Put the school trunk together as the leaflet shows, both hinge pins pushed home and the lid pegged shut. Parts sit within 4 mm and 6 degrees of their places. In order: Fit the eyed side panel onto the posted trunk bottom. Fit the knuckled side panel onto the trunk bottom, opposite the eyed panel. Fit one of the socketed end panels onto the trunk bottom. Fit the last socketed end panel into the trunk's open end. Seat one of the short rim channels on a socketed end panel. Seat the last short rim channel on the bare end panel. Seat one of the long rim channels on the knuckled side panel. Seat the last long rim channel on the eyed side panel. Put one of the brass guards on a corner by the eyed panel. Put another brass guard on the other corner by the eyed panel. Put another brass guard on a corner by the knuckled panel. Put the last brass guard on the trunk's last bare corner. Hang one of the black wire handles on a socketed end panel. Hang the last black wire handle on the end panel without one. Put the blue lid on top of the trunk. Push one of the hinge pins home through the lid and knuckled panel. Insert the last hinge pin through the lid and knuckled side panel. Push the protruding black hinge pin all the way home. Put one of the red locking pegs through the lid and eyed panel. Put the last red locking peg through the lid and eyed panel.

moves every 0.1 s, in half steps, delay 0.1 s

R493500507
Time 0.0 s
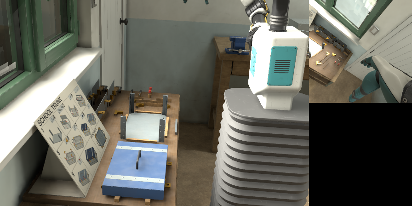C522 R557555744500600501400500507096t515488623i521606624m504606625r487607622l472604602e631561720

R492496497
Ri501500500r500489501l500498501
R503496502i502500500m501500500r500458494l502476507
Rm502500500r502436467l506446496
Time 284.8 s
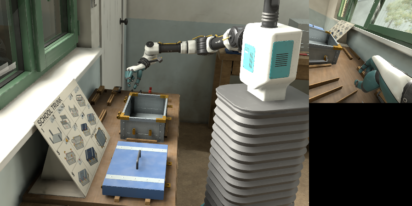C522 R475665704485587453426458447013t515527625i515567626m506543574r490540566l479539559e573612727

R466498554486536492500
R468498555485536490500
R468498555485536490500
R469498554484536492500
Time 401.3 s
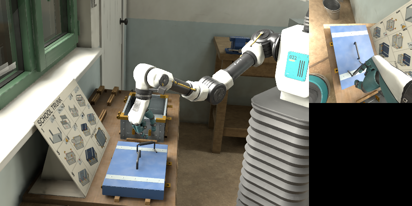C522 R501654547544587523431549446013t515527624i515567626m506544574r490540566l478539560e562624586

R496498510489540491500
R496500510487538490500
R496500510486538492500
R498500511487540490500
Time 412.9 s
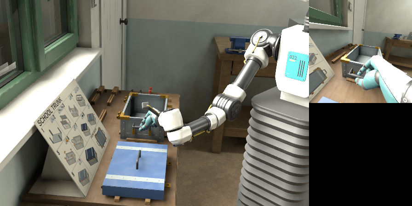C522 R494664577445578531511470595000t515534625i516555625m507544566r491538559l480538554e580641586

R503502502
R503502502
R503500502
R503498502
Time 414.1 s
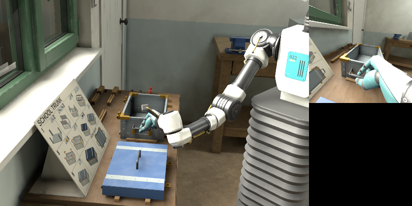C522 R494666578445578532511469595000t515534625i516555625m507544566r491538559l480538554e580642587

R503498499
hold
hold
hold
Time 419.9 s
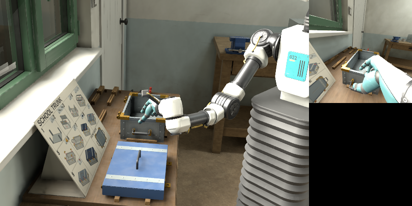C522 R493652577446578532511469595040t515512626i516586628m505548597r490540566l478539559e578639585

Ri505509497m502539508
Rm502518500
hold
hold
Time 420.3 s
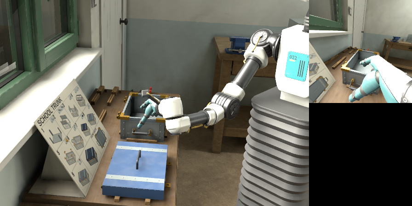C522 R493652577446578532511469595096t515488623i523601626m506604626r490540566l478539559e578639585

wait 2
R502496489501492494500t500511502i501496500m500493500
R501498475502484485500t500516502i501491500m500488500
R500498462504474479500t500515501m500488500
R499498457504470474500t500510499m500488500
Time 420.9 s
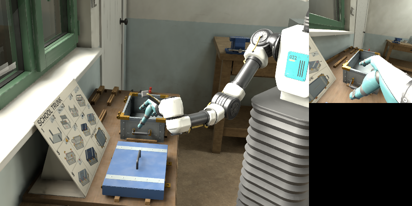C522 R493652575448580530506468595086t515497625i524596627m506600625r490540566l478539559e579639584

R498498454504468474500t500508499i500494499m500488500
R498496454504468474500t500513500i500491500m500488500
R499498452506466475500t500513500i500490500m500488500
R499500452506464475500t500511500i500490500m500488500
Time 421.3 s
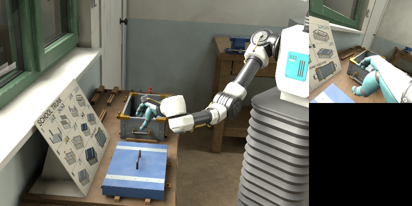C522 R493653565458588522478467592056t515513624i524585626m506583625r490540566l478539559e580636580

R499500452505464477500t500509500i500490500m500488500
R500498455504466479500t500508500i500488500m500493500
R499498452502464478500t500502500i500493500m500495500
R501498453503464480500t500503500i500493500m500497500
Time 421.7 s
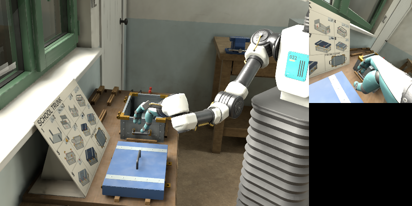C522 R492653557466593517455469584034t515523625i524574626m506570625r490540566l478539559e580635578

R499498452503462480500t500503499i499496499m500497499
R499498452502462482500t501517496i499490497m500492497r500500498l501501498
R499498452502462482500t500505499i500496499m500497499r500500499l501500500
R501500453502462482500t501512497i499493499m500494499r500500498l500501498
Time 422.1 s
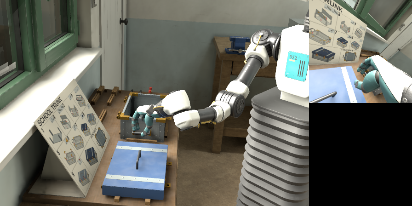C522 R492654548476596512432475569021t515529623i523565625m506566624r490540566l479539559e581633575

R500500455501462484500t499492502i500504501m500504502r500500501l500500501
R500500455499462483500
R501500453498462485500
R501498453498460485500t500496501
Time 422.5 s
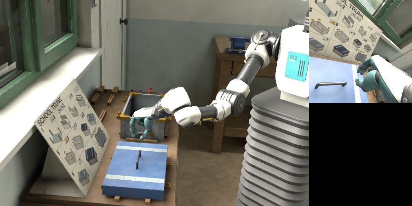C522 R492655539485599507415483549019t515531624i523564625m506565625r490540565l479539559e580631573

R501498453497462486500
R501498456497462486500
R501500461496466488500
R502498466496470491500
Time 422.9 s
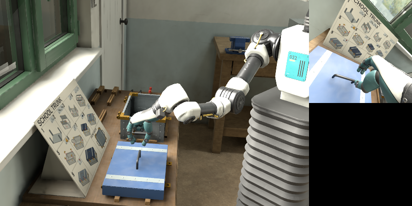C522 R492656529494600503404493526025t515527624i523566625m506567625r490540566l479539559e579628572

R501496475495478492500
R503498480497484493500
R502496489498490496500
hold
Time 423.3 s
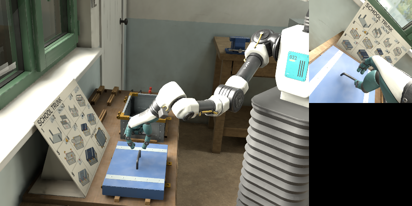C522 R492656524500600501400500510025t515527625i523566625m506567625r490540566l479539559e578625571

hold
hold
hold
R504512500
R507524500500498500500
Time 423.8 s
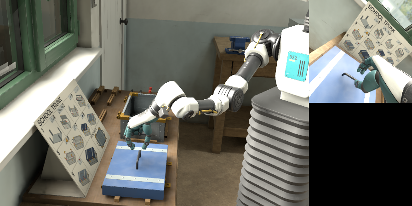C522 R492656523500600500400500508025t515527625i523566625m506567625r490540566l479539559e577625571

R507530500
R506522499
R504512500
hold
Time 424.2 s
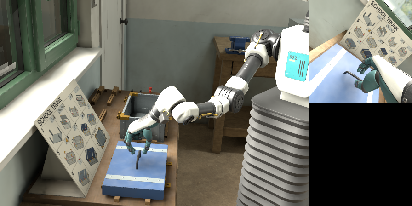C522 R492661523501600500400501507025t515527625i523566625m506567625r490540566l479539559e578627572

hold
hold
hold
R504512500t500506500i500497501m500495500
R504526500
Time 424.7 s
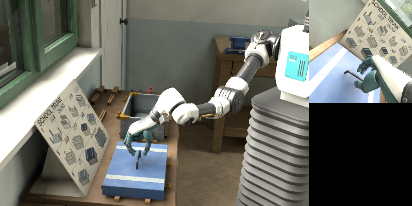C522 R493662523501600500400501507025t515527625i523566625m506567625r490540566l479539559e578627572

R504524500t500506500i500496500m500495500
Rt500505500i500493500m500495500
Rt500505500m500495500
Rt500505500i500494500m500495500
